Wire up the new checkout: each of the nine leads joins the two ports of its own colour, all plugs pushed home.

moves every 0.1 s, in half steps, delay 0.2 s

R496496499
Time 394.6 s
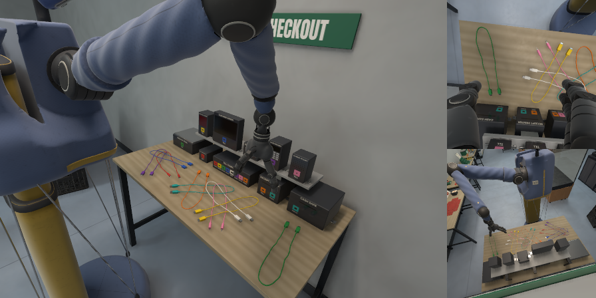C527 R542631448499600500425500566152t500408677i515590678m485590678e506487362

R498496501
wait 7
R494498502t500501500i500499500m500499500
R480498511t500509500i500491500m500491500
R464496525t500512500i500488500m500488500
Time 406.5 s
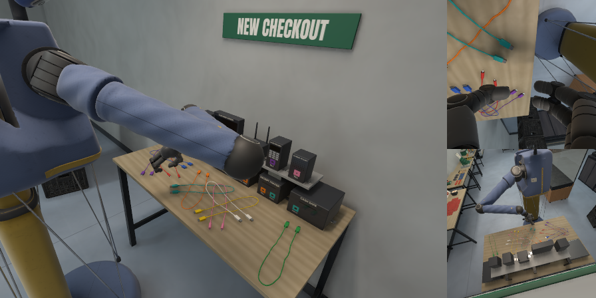C527 R435659506462590523429488430039t500468658i515531660m485531660e519574393

R481494519505474490500e515482550
R482494516503474491500e514482548
R484494514503476491500e512480549
R485496513503476491500e511476547
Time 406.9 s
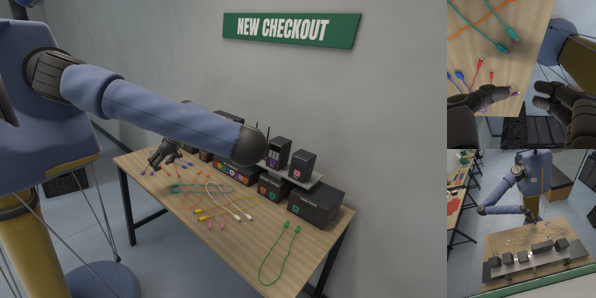C527 R431659510464591519443495418039t500468658i515531660m485531660e522571406

R487496513501476491500e511476547
R491496511501478489500e510472549
R492496509501478489500e509472546
R494494508501478489500e510468541
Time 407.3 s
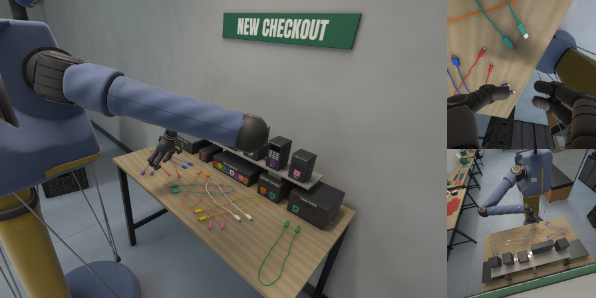C527 R429659513468593515458500409039t500468658i515531660m485531660e525566419

R498496507501478489500e507468540
R498496507501478489500e505470540
R500494506501480489500e504464539
R501494504501482489500e503464535
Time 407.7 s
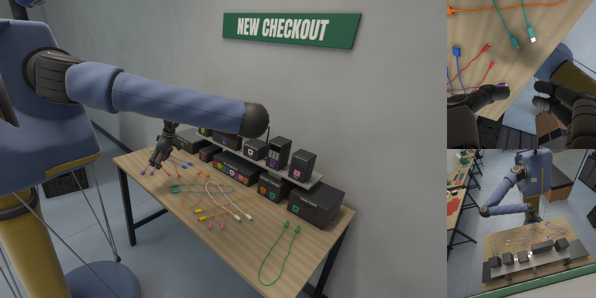C527 R429658514473596511474504403039t500468658i515531660m485531660e526559429

R503494503499482490500e503468533
R503496503499482490500e502472531
R508494504499482490500e500466532
R507496502499482490500e503464527
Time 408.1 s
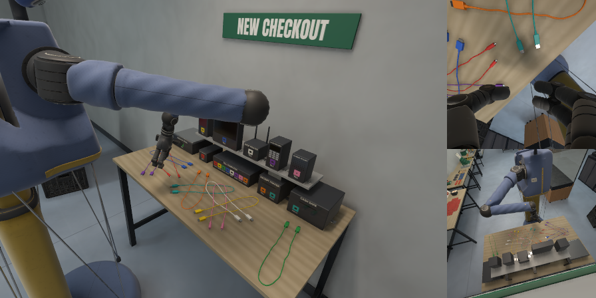C527 R431658515479597508488505401039t500468658i515531660m485531660e526552438

R507494502499484490500e501464527
R509494501499486490500
R509494501499486490500e499474522
R509494501499488492500e501468521
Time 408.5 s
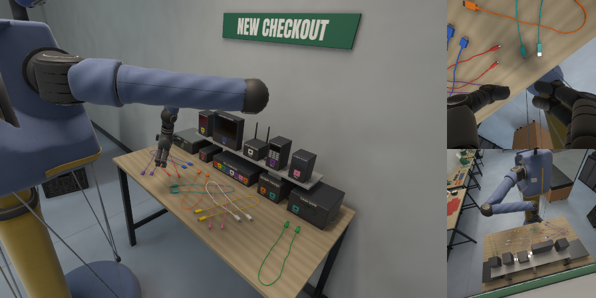C527 R433657515485599505501505400039t500468658i515531660m485531660e526545446

R509494501497488492500e498468520
R511492501497488492500e499474515
R510492499497488492500e497476516
R508494499499490492500e501476515
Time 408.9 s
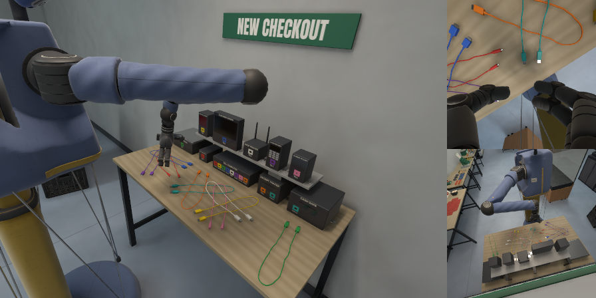C527 R436657516490599503510504401039t500468658i515531660m485531660e525538451

R508496499499492492500e496480514
R509494501498492494500e498480507
R506494500498492494500e498484507
R507492502498494494500
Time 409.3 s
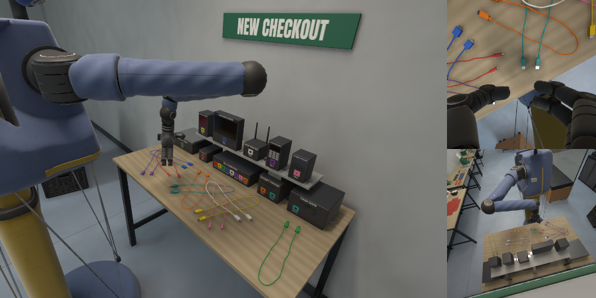C527 R439656515495600501518502402039t500468658i515531660m485531660e524533455

R504496501499494496500e499486503
R504496499499494496500e501486497
R504494499499496496500e498492501
R502494499499498496500e500492500
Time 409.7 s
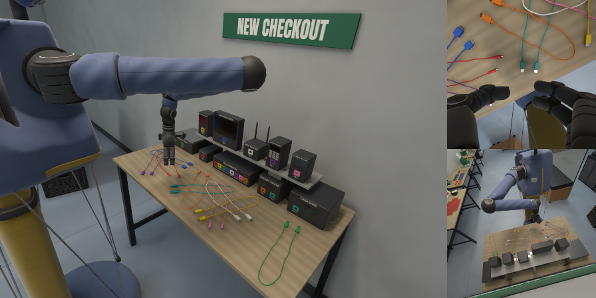C527 R441655515498600500523501403039t500468658i515531660m485531660e524530458

R502496499e501494496
R500498500499498498500e499496498
R498498501
hold
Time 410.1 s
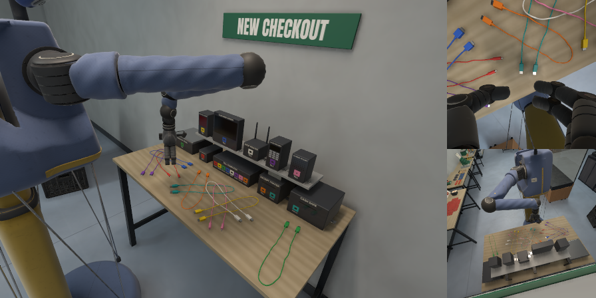C527 R442655515500600500524500403039t500468658i515531660m485531660e523528459

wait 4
R497500499
hold
hold
hold
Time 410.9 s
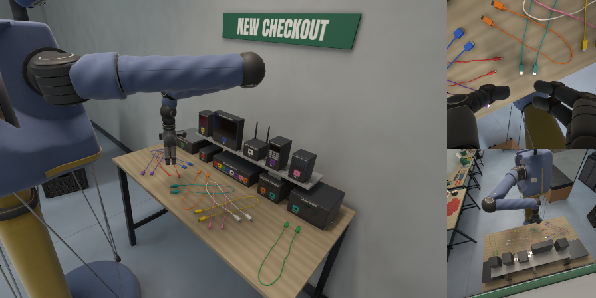C527 R442655515500600500524500403039t500468658i515531660m485531660e523528459

R496516499502500499500
R496538499
R496552499
R496554499
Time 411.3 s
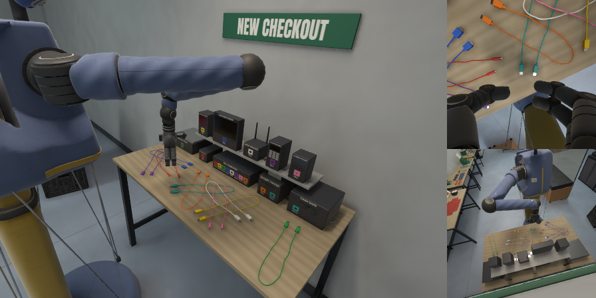C527 R442659515500600500524500403039t500468658i515531660m485531660e523532460

R496556499
R496558499e498542501
R497556499
R497556499
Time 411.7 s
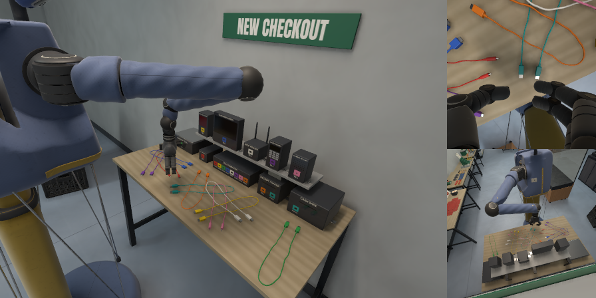C527 R442672515500600500524500403039t500468658i515531660m485531660e523541462

R497554499
R498546501
R497532499
R497522499
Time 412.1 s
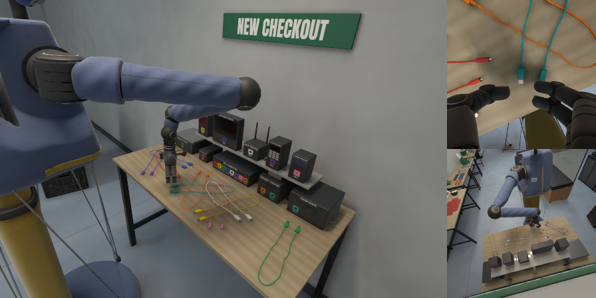C527 R442684515500600500524500403039t500468658i515531660m485531660e522550462

R496508501
R496502501
hold
R497498499
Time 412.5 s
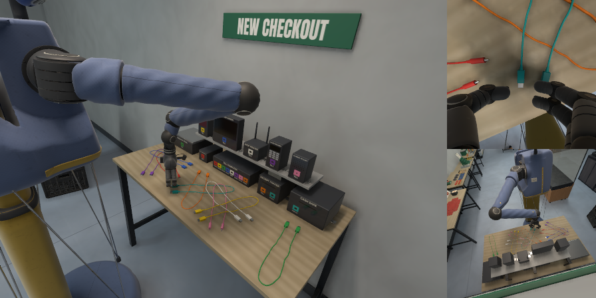C527 R442687515500600500524500403039t500468658i515531660m485531660e522553462

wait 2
R518504504499498498500t500504500i500496500m500496500
R539512510499496498500t500511500i500489500m500489500e509492476
R546514512t500505499i500496499m500496499
R547514514500498500500t500500501i500498500m500498500
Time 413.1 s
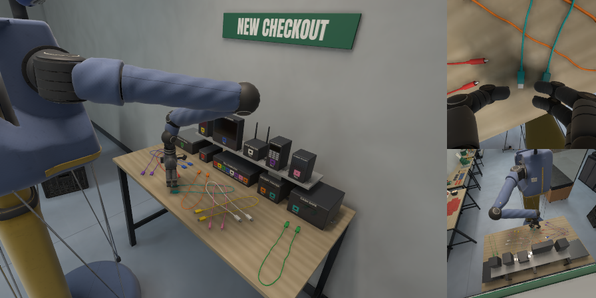C527 R445688516500600500525500403036t500470658i515529660m485529660e523552460

R545512514500496500500t500500501i500496500m500496500
R540512512t500501501
R525516506t500504499
R509520503t500502498i500498499m500498499
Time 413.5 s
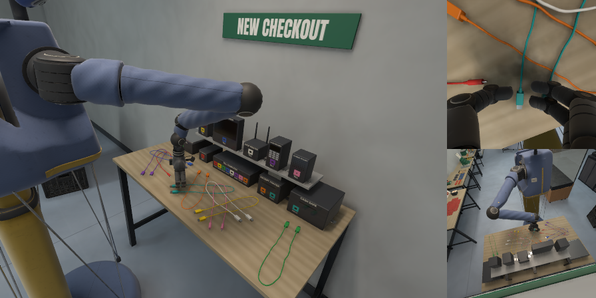C527 R455692519500600500528500404026t500474659i515523660m485523660e524552455

R500518500t500510495i500493497m500493497
R498512501t500502500i500499500m500499500
R498508501t500502499i500497499m500497499
R496504499t500497503i500503502m500503502
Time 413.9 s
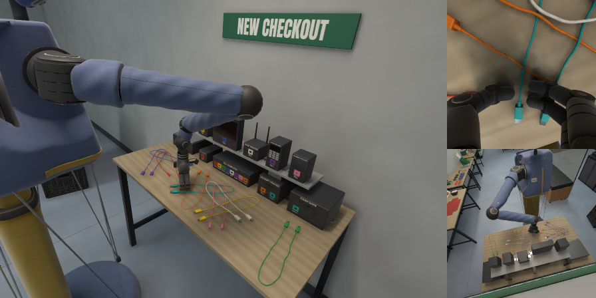C527 R458696519500600500528500404014t500481656i515517658m485517658e524555455

R486500496
R479500494
R477500493i500502501
R477502495i500502501m500502501
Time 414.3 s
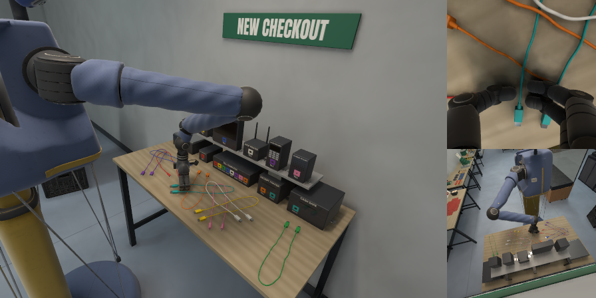C527 R456697519500600500528500404016t500480658i515518659m485518659e523556455

R482502496m500502502
R488502496i500502501m500502502
Rt500499501m500502502
Rm500503502
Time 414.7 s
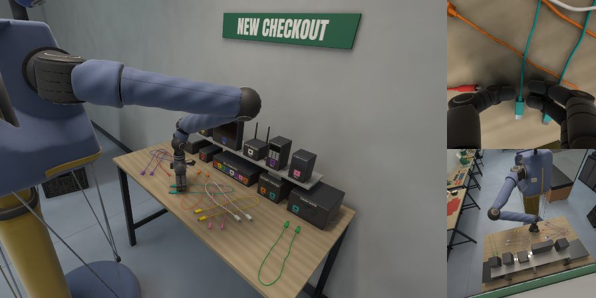C527 R453697518500600500528500404017t500480658i515519660m485519659e523557457

R495502497
Rt500498501i500501501
hold
Ri500501501
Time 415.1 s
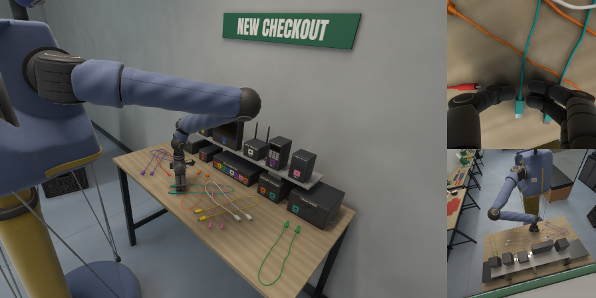C527 R453697518500600500528500404017t500479658i515520660m485519660e523557457

Rt500504501i500496501m500496501
R493500498
R493498498t500505500i500495500m500495500
Rt500504500i500495500m500495500
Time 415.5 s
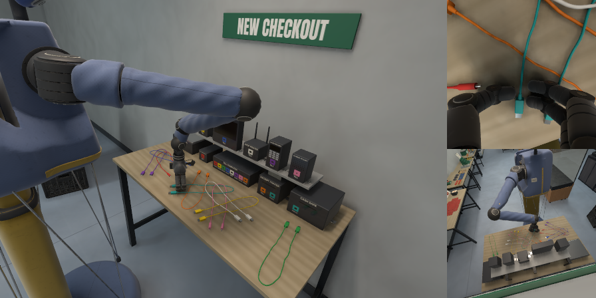C527 R453697518500600500528500404015t500480659i515519660m485518660e523557457

R496500499t500504500i500495500m500495500
Ri500495500m500500501
Rt500498500i500495500m500501500
Ri500495500
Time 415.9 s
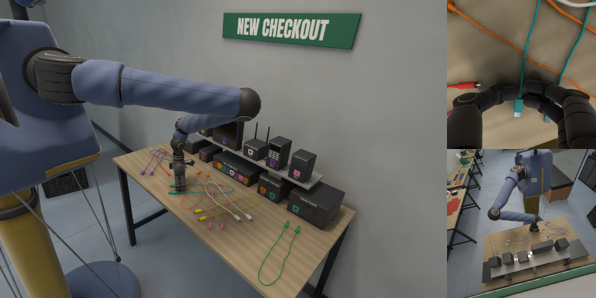C527 R452697518500600500528500404006t500485659i515513660m485514660e523557457

Ri500495500
Rt500499500i500495500
Ri500495500
Rt500503499i500499499m500499499
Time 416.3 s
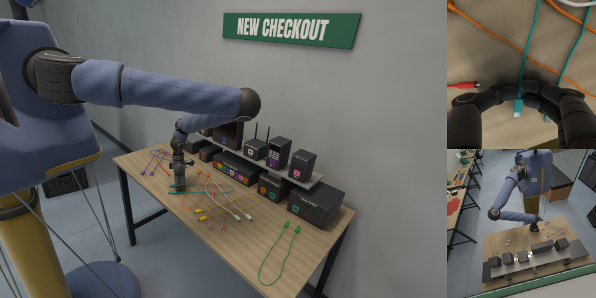C527 R452697518500600500528500404005t500483659i515507660m485514660e523557457

Rt500505498i500499498m500497499
Rt500507497i500498497m500495498
R497496499i500497498
R497490499
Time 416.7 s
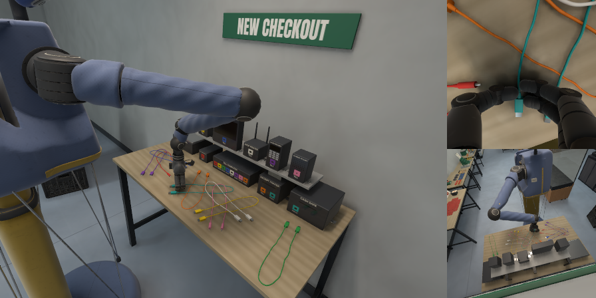C527 R452697518500600500528500404003t500484658i515506660m485514660e523557457

R498484501t500503499i500498499m500497499e502484499
R498478501t500502500i500499500m500498500e502480499
R496474501e503484495
R496474499t500502499
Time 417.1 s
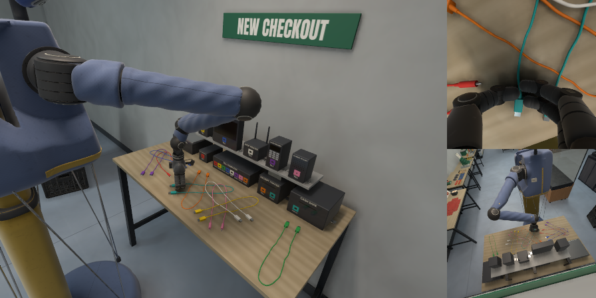C527 R452695518500600500528500404001t500485658i515505659m485513660e523554457

R497478499m500497499
R497486499
R498494501
hold
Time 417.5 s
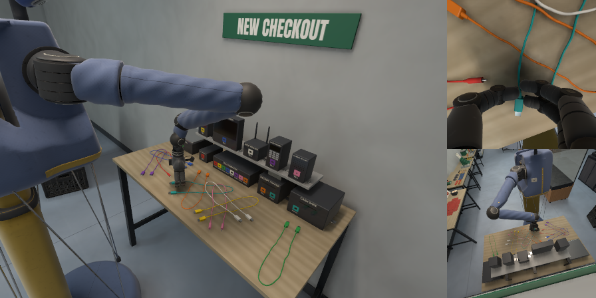C527 R452691518500600500528500404002t500485659i515506660m485514660e524552457

hold
R508476497499510498500
R518452496500522500500
R528430497500526500500
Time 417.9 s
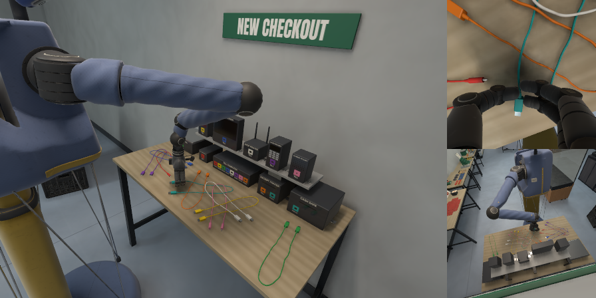C527 R452690518500600500527500404002t500485659i515506660m485513660e524551456

R534416495500526500500e511440452
R542400494500526500500t500503499i500498499
R546390493501526502500m500497499
R546388493504526505500t500504498i500497498m500496498
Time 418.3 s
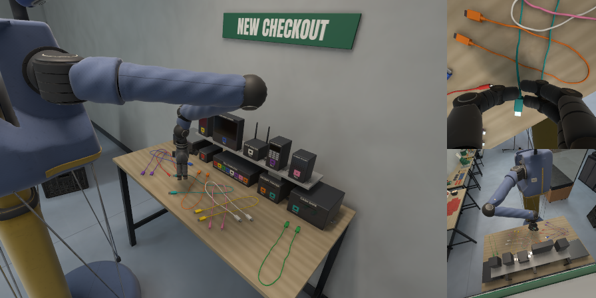C527 R460674517500600501508500400002t500485659i515506660m485513660e526538446

R546386493509526508500e504442380
R546386491512526511500t500505497i500496498m500495498e496450375
R543382490513526513500e490458370
R540382493515526512500e484466377
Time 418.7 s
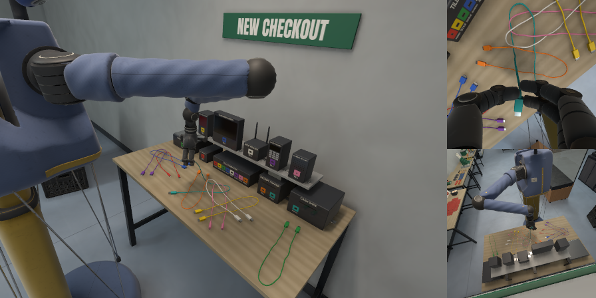C527 R470650516496600506488506401001t500485659i515505660m485513660e527525422

R536382494515526512500e480476382
R530380496513526515500e478482389
R526380496513526515500e476486396
R521378495513524515500e475492405
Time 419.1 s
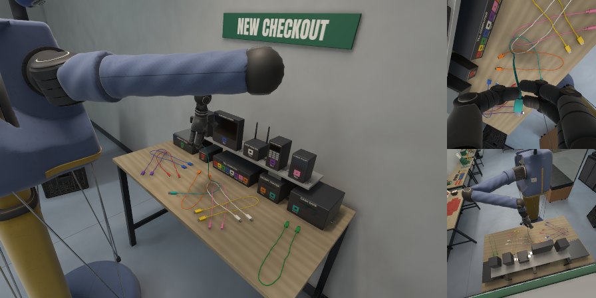C527 R479625514489598518468514406001t500486659i515505660m485513660e523519397

R518378496514524516500e473496414
R514378497515524518500e473498418
R511376496515524518500e472498429
R509376497513524519500e475498437
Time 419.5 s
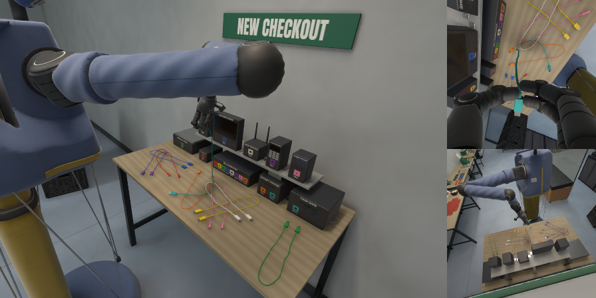C527 R484598514483593531448518416001t500486659i515505660m485513660e518516379

R506378498513524519500
R506376498513522521500
R506378498511522521500
R504386499511522521500
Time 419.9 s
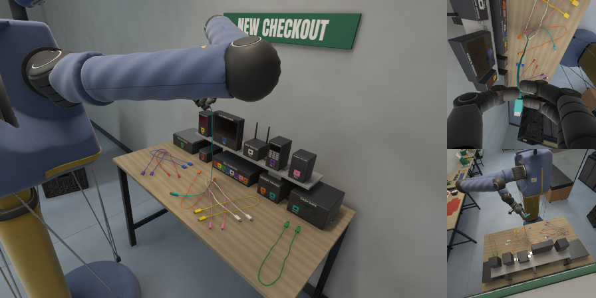C527 R487571513477587544432518429001t500486659i515505660m485513660e513516368

R502392499510520522500e484498472
R500404500504520520500e490492482
R500416500499520515500e495484497
R498430501494520515500e500484506
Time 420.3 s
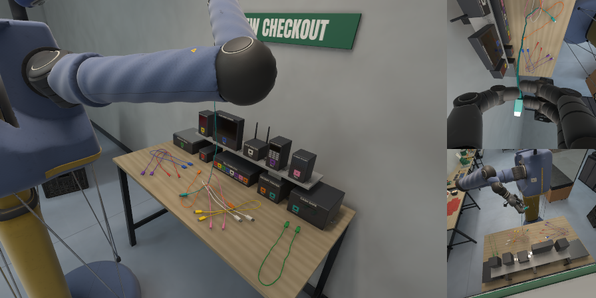C527 R488547513472579554419510442001t500486659i515505660m485513660e511514363

R498438501492520515500e500482506
R498446501492522515500
R497452499494522515500
R496458499494520513500
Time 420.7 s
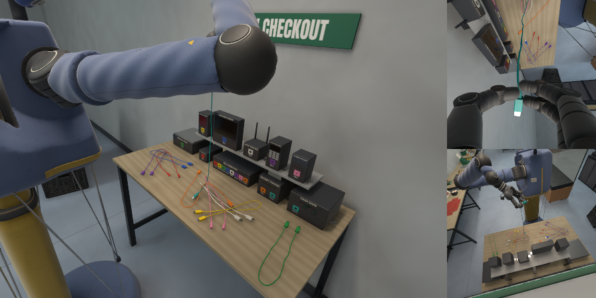C527 R489533513471578555410498456001t500486659i515505660m485513660e511509366

R498460501494520513500
R498462501492520515500
R496466501492520515500
R496470501492520515500
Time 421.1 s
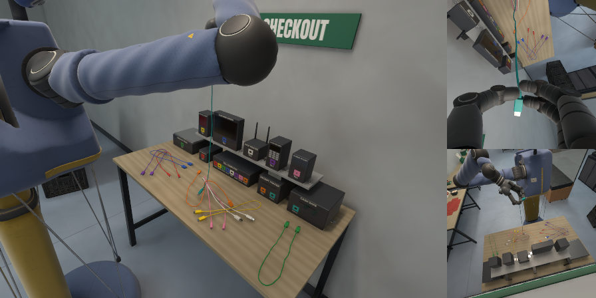C527 R489524513472578556405487471001t500486659i515505660m485513660e511506368

R496474499494518513500
R496484499496512508500
R496492499
hold
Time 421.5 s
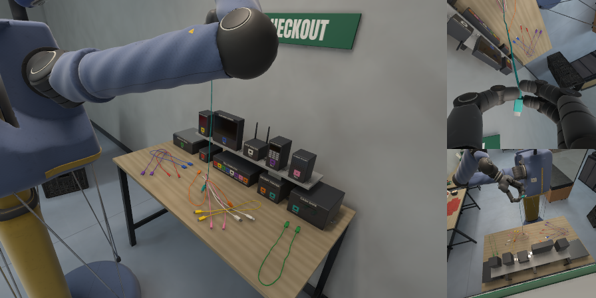C527 R490519513472578556404475486001t500486659i515505660m485513660e511504369

hold
hold
hold
hold
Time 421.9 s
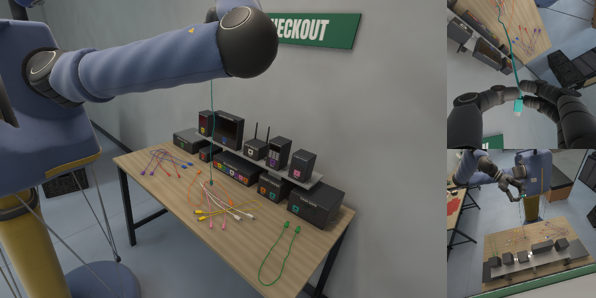C527 R490518513472578556404475487001t500486659i515505660m485513660e511504369

R513498483503500497500
R530500463508502493500e483532449
R541500440511506490500
R546498423515508487500
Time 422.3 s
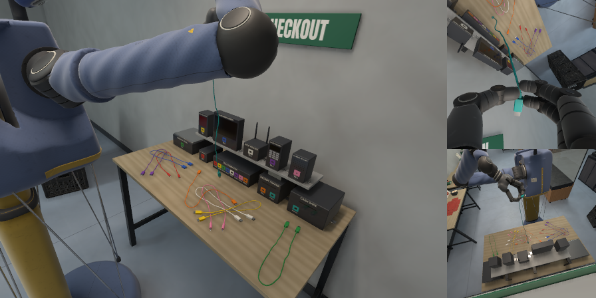C527 R492519511473578557404477486001t500486659i515504660m485513660e509507365

R558498409516508480500t500504498i500498499m500496498
R567498397517510475500t500503498
R571500392516512473500t500503499m500497499
R569502392514512472500
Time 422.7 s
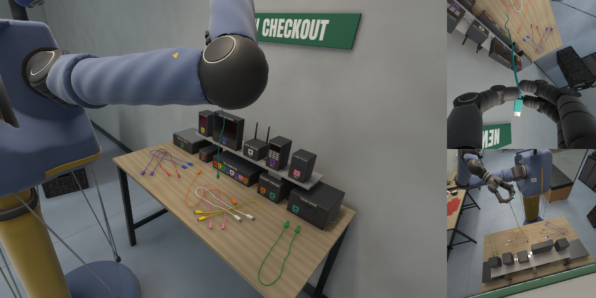C527 R505519494485573567401490490001t500486659i515505660m485513660e502522346

R571508392511514469500t500504498m500496498
R569514397508514468500
R556526414503512472500t500505497i500497498m500495498
R543534433497510480500t500506497
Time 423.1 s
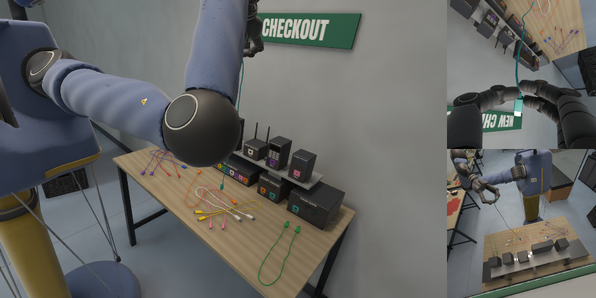C527 R522520471506566575401511499001t500485659i515505660m485513660e490539330

R540542442496510482500
R541562440494510481500e449560460
R540582432491512480500e436574454
R544586422491512480500i500496498e430570454
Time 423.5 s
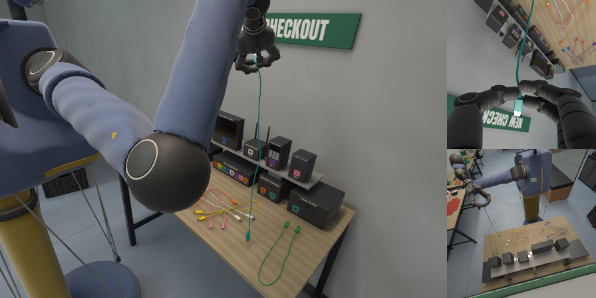C527 R534529455522564574404527506000t500486659i515505660m485513661e480550321

R547582413487512479500e431560458
R550572410482510485500e445540468
R554570408480510492500e456522475
R557568407484510503500e463504477
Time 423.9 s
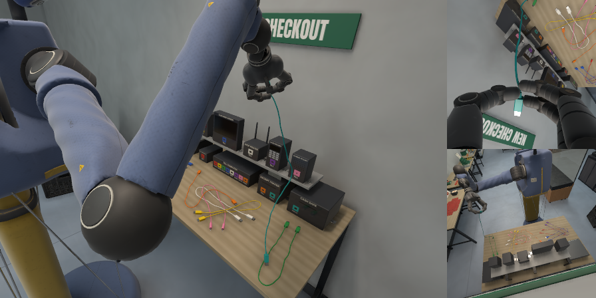C527 R545548438537565567409541510000t500486659i515504660m485513661e467563313

R557570407487512513500e470490479
R555584425487512519500
R550598454486514522500
R542612492484516522500e527470512
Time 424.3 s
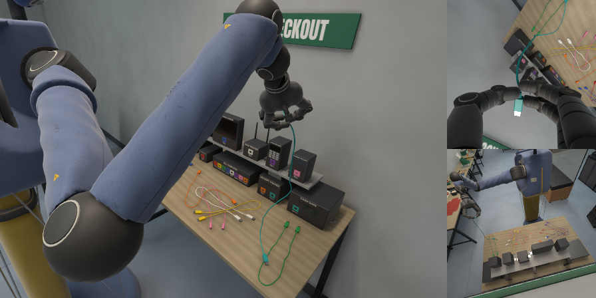C527 R558564418538573557408538512000t500486659i515504660m485513661e461561309

R534620525482516523500e546466525
R529622547480514523500e560458535
R524622553480514522500e564454540
R521622556479516520500e572454550
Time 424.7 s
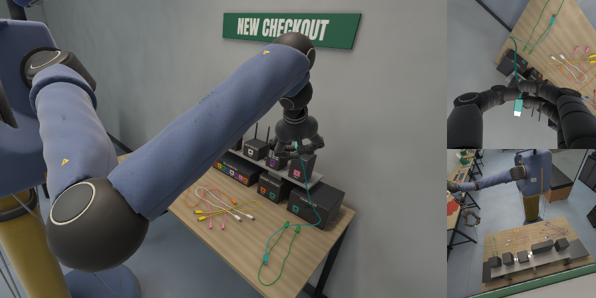C527 R567590416529585544404523518000t500486659i515504660m485513661e469554313

R519618557481516519500e580456562
R520618559481516519500
R519620557481518519500
R518622559479518518500
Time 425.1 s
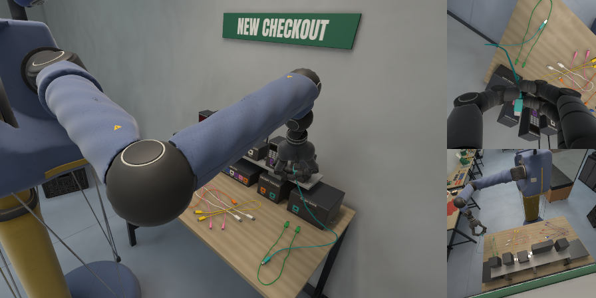C527 R572617427519594529404511526000t500486659i515504660m485513661e486544326

R518618559480516517500
R517612558480516515500
R518610555479516513500e584484632
R518612553485516511500e574494631
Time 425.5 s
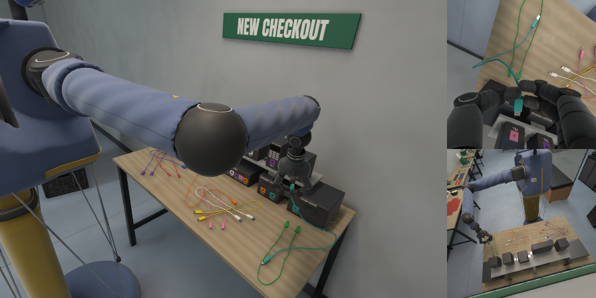C527 R576645439508599512407503537000t500486659i515504660m485513661e505538349

R521614556490516508500
R519608551493516504500
R517590545497516499500
R519570538501516497500
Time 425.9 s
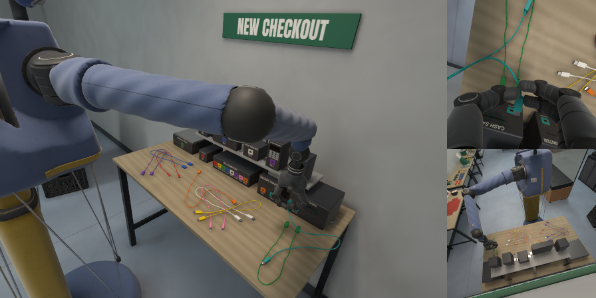C527 R581670450500600500412500547000t500486659i515504660m485513661e518539376

R521552531501516497500
R520534527503516495500
R516520524503516489500
R509510514502516487500
